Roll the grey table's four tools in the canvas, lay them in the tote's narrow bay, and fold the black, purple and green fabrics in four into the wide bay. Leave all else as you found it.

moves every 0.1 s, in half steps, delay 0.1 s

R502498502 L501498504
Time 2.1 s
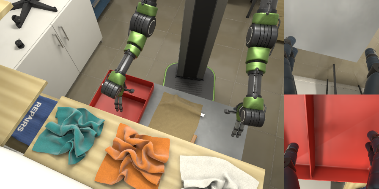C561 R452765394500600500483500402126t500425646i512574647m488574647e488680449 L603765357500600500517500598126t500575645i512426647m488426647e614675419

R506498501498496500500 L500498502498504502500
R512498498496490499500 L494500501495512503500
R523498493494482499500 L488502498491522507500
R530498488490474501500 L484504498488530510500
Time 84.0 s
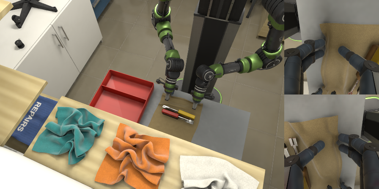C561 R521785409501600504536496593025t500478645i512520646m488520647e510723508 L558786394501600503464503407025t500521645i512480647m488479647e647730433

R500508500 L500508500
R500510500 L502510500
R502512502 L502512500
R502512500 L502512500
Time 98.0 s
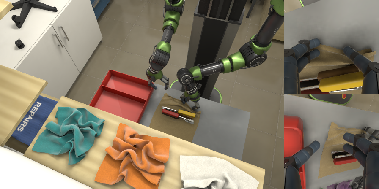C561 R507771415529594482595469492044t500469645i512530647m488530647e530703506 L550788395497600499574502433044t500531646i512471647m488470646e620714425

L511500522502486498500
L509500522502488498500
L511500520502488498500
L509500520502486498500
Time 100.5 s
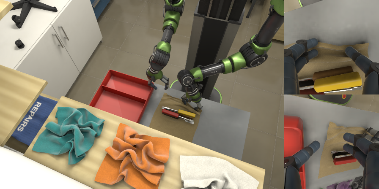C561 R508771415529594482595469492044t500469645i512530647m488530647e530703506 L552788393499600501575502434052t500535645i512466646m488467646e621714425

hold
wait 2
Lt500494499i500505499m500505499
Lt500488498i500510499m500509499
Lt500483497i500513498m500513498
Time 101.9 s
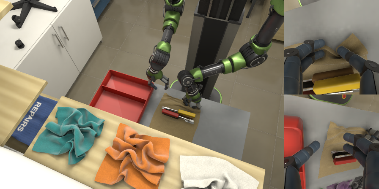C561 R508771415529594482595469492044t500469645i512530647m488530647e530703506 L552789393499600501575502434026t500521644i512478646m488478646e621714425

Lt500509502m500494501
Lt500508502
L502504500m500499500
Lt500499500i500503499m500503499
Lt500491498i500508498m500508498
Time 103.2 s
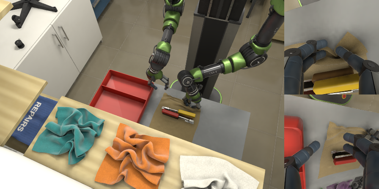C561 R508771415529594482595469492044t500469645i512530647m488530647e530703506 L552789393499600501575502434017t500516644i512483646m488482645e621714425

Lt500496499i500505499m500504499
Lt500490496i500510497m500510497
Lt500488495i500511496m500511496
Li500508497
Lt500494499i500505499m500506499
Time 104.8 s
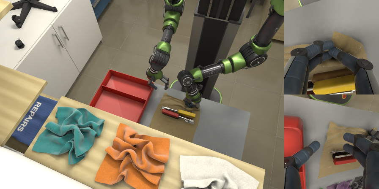C561 R507771415529594482595469492044t500469645i512530647m488530647e530703506 L552789393499600501575502434000t500503641i512496643m488495643e621714425

L502490500505502507500t500494498
L504484501508502511500i500506498
L504482499512502514500
L504480499514504514500
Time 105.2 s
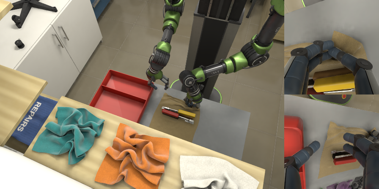C561 R507771415529594482595469492044t500469645i512530647m488530647e530703506 L552787393494600505574507434000t500502641i512496644m488495643e623714426

L504478499514504514500t500494497m500506498
L504482501510504512500i500507497
L504486501507502509500t500505504i500498502m500497503
Lt500504505i500500503m500499503
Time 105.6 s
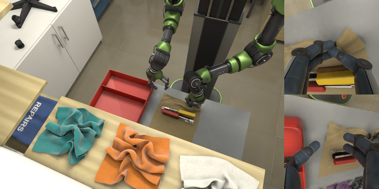C561 R508771415529594482595469492044t500469645i512530647m488530647e530703506 L552784393487598513572518433000t500503641i512496644m488496644e627714427

L502496500501500504500m500500502
L500498500t500501500i500500501m500501500
Lt500492496i500507497m500507497
Lt500486492i500511494m500511495
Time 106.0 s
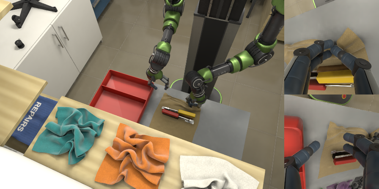C561 R508771415529594482595469492044t500469645i512530647m488530647e530703506 L553783393484598514571521433000t500506645i512495647m488495646e628713428

Lt500485493i500512494m500512495
Lt500492497i500507497m500507498
Lt500496498i500504498m500503498
L500498500496498499500t500509501i500492501m500491501
L500496500494496499500t500518501i500477501m500478501
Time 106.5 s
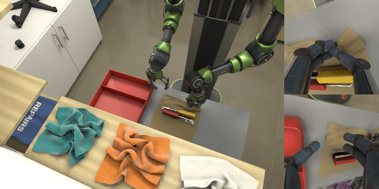C561 R508771415529594482595469492044t500469645i512530647m488530647e530703506 L553783393484598514571521433000t500503644i512497646m488496646e628713428

L500494502490494497500t500523502i500473501m500473501
L500492502488494496500t500523501
L500492502486494496500
L500492500486492496500
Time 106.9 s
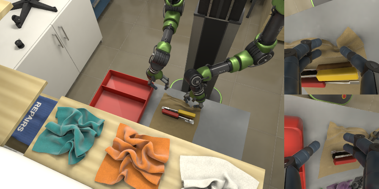C561 R508771415529594482595469492044t500469645i512530647m488530647e530703506 L552782393486599507574515434039t500527645i512472647m488472647e628713428

L500494502486492496500
L500494502488492496500
L500494502488492496500
L500492500489492494500
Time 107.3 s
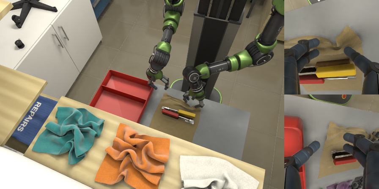C561 R508771415529594482595469492044t500469645i512530647m488530647e530703506 L552781393488599499577509437046t500532645i512469647m488469646e628713427

L500492500487492494500
L500494502488494496500
L500496502490496497500
hold
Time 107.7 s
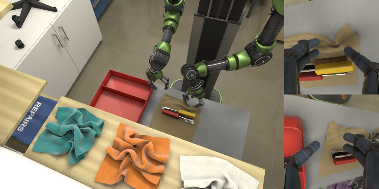C561 R507771415529594482595469492044t500469645i512530647m488530647e530703506 L552780393491599491580502440046t500532645i512469647m488469646e627714427

hold
hold
L504502503502502500500
L507504507506504501500
L511508510510508501500
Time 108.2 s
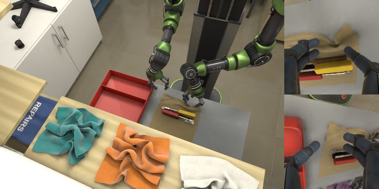C561 R508771415529594482595469492044t500469645i512530647m488530647e530703506 L552780393492599489580500441046t500532645i512469647m488469646e626714427

L514512512514510500500
L516514515516512500500
L516514516516514500500
L516516516516514500500
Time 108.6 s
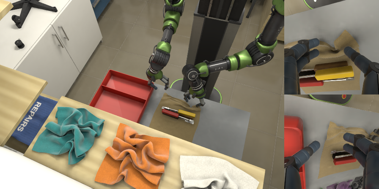C561 R508771415529594482595469492044t500469645i512530647m488530647e530703506 L554782395491600498577505436046t500532645i512469647m488469646e629713427

L514516514514512500500
L511520510512508502500
L507522507
L504520503504502501500
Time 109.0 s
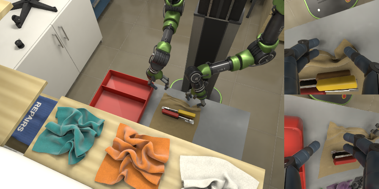C561 R508771415529594482595469492044t500469645i512530647m488530647e530703506 L557785398491599507572511431046t500532645i512469647m488469646e631713428

L502516502
L504508503
L507504505
L513504508
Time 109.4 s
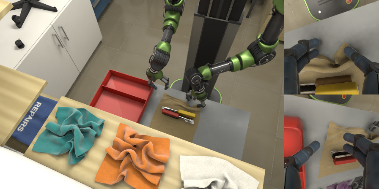C561 R508771415529594482595469492044t500469645i512530647m488530647e530703506 L557788398491599509571512431046t500532645i512469647m488469646e631713428

L517504509500500500500t500500501
L519504511
L521502511t500501501
L521502511t500502501
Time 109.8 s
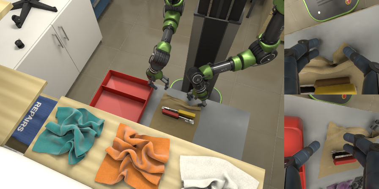C561 R508771415529594482595469492044t500469645i512530647m488530647e530703506 L559788399491599508571512431044t500530645i512469647m488469646e633713429

L521504511t500503501
L521504511t500503501
L521504511t500503501
L519504509t500504501
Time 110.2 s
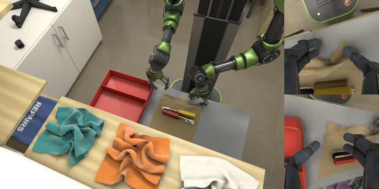C561 R508771415529594482595469492044t500469645i512530647m488530647e530703506 L562788401491599508571512431044t500530645i512469647m488469646e636713429

L513504508
L509504505t500504501
Lt500504501
hold
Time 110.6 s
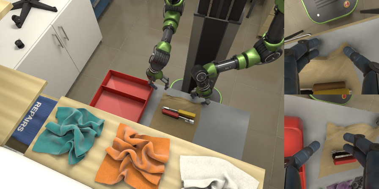C561 R508771415529594482595469492044t500469645i512530647m488530647e530703506 L564788402491599508571512431045t500531646i512469647m488469646e638712430

hold
R499498490500492502500t500502500i500498500m500498500 L502486498500502500500t500498500i500502500m500501500
R499498478499484506500t500505499i500495499m500495499 L501466494498508498500t500494499i500505499m500504500
R500498462499476508500t500501500i500498500m500498500 L494442483496516497500t500497499i500502499m500501500
R499498451499468510500i500501500m500501500 L488432472497522495500t500500499m500501500
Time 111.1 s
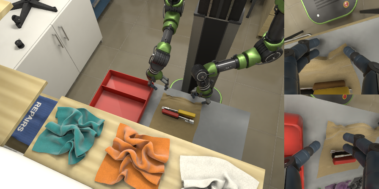C561 R507771413529594483595470496041t500471645i512529647m488528647e529704505 L564785402492599508570511430043t500530646i512471647m488470646e639712430

R498496445498464512500t500498501 L482440459496530497500t500502500i500499500
R496496443498462512500i500501500 L475458448496534497500
R496496443496462512500 L474478442494538499500
R498498443496462512500 L473488439494538499500
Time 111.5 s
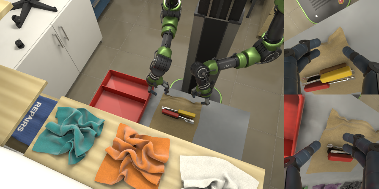C561 R507770404525596488596477516041t500470645i512529646m488529646e525707498 L562775395495600507557509419042t500530645i512472646m488471646e637712430

R498498443496462512500 L475494438494538499500
R498498445498464512500 L475494438496538499500
R498496445496464512500 L475494436496538499500
R498496445496464514500 L475494438494538499500
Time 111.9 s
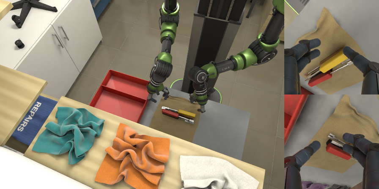C561 R506770394521598492591484539042t500470646i512529646m488529646e522710491 L556773384497600506537506407042t500530645i512471646m488471646e632713429

R498496443496462514500 L473494437494538499500
R498496443498462512500 L475494440494538499500
R500496443498462512500 L475492438496538501500
R498498445496462512500 L475494438496538501500
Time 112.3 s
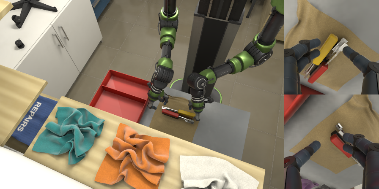C561 R505770384514599495580491559042t500470646i512529646m488529646e521712483 L552773373499600504514504401042t500530645i512471646m488471646e626714428

R498502445496462512500 L473494437496538501500
R496506443498462512500 L473498437496538499500
R495514439501462510500 L470506431496538499500
R496524435501462510500 L470518427496536499500
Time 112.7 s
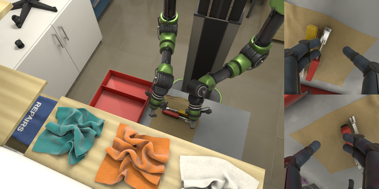C561 R504770374508600497565497576042t500470646i512529646m488529646e520713475 L546772361500600502490502400042t500530645i512471646m488471646e621714425

R492538430503462508500 L469532425498532500500
R492546428503464508500 L470540429500526500500
R493542438503470507500 L474538442500520502500
R495532455501478504500 L482530457500514502500
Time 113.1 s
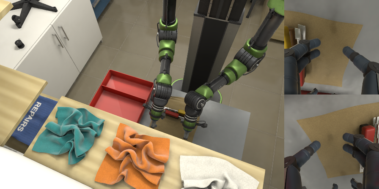C561 R503776361503600501545498589042t500470646i512529646m488529646e518714462 L541777348501600502470502405042t500530645i512471646m488471646e612713418

R498518475500488502500 L491516478
L497506492
hold
hold
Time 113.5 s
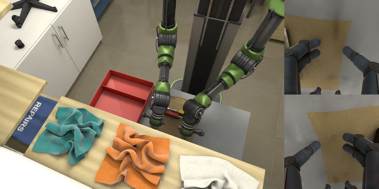C561 R502781355501600502536498593042t500470646i512529646m488529646e518713456 L538781342501600502464502407042t500530645i512471646m488471646e609712414

hold
R502504500 L502504502
R502508502 L502508502
R502514502 L503514505
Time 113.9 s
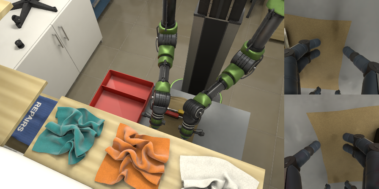C561 R502781355501600501536498593042t500470646i512529646m488529646e518713456 L538781342500600502464502407042t500530645i512471646m488471646e608712414

R501518504 L503518507
R501520504 L503520507
R501522504 L501520506
R502522502 L501520504
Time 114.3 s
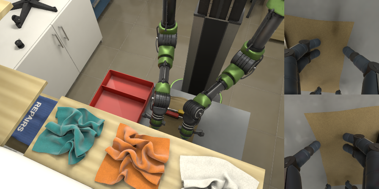C561 R502784355501600502536498593042t500470646i512529646m488529646e518713456 L538784343500600502464502407042t500530645i512471646m488471646e609712414

R502520502 L501520504
R502516502 L502516502
R502512502 L502512502
hold
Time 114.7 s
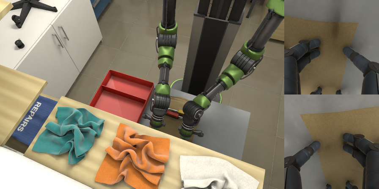C561 R502788356501600501536498593042t500470646i512529646m488529646e518713455 L538788343500600502464502407042t500530645i512471646m488471646e608712414

hold
hold
R501502504t500503500i500498500m500498500 L502502502t500499500i500501500m500501500
R503502507t500510498i500493499m500493499 L503502505t500494499i500504499m500505499
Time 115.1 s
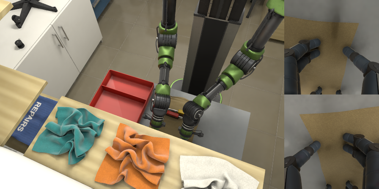C561 R502789356501600501536499593042t500470645i512529646m488529646e518713455 L538789343500600501464501407042t500530645i512471646m488471646e608712414

R505502509t500516495i500488497m500488497 L503502508t500496500i500504500m500505500
R504502511t500517495i500487497m500487497 L504502511
R503500508t500513496i500489497m500489497 Lt500497501i500503501m500504501
R503498508t500508498i500492498m500492498 L505502509t500497501i500504501m500504501
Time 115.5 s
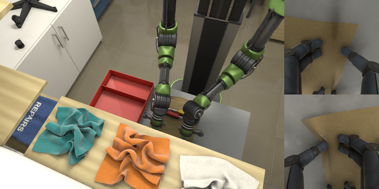C561 R502789357501600501536499593014t500486641i512517644m488517644e518713456 L539789344500600501464501407034t500526645i512475646m488475646e609712414

R503498507t500506499i500493499m500493499 L505502509t500496500m500505500
R503498507t500502501i500497501m500497501 L505502509t500496500i500505500m500505500
R503498507t500504500i500495500m500495500 L505502509t500495500i500505500m500505500
R503498508t500504499i500495499m500495499 L505502509i500505500m500505500
